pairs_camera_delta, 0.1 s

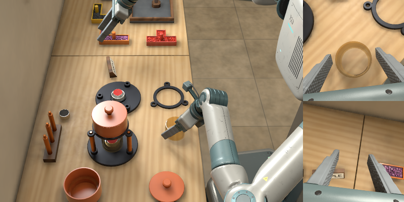R -202 -275 1591, -58 58 57, -5 -73 68, 64. L 83 89 1398, -40 35 85, 64 -56 53, 97. Base. Camera 1122, 1 -68 -73

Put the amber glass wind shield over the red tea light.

R: position x=+0 y=+0 z=+0 | L: position x=+1 y=+0 z=+0 grip=-27 | base forward=+0 left=+0 turn_left=+0.0
